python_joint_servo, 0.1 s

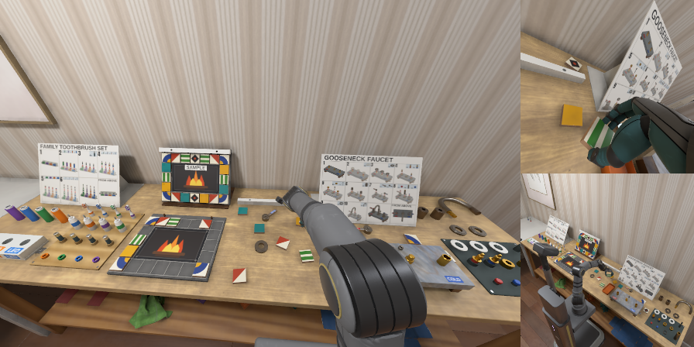R joints -43 13 -33 109 -37 45 83, 504 12 81, 1 -2 -100, 67 -74 2, 39, tips 12 13 104, 18 64 105, 4 65 105. Torso joints 363. Base. Camera 28 165 615, 83 6 -55, 7 -100 0
arm.servo_j([-0.751, 0.235, -0.577, 1.900, -0.639, 0.789, 1.442])
arm.gripper.move(0.039)
arm.move_thumb(0.012, 0.013, 0.104)
arm.move_index(0.018, 0.064, 0.105)
arm.move_middle(0.004, 0.065, 0.105)
torso.move(0.363)
base.move(0.000, 0.000, 0.000)

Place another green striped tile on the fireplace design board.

arm.servo_j([-0.844, 0.219, -0.504, 1.909, -0.670, 0.797, 1.463])
arm.gripper.move(0.024)
arm.move_thumb(0.014, 0.032, 0.101)
arm.move_index(0.018, 0.051, 0.103)
arm.move_middle(0.004, 0.060, 0.104)
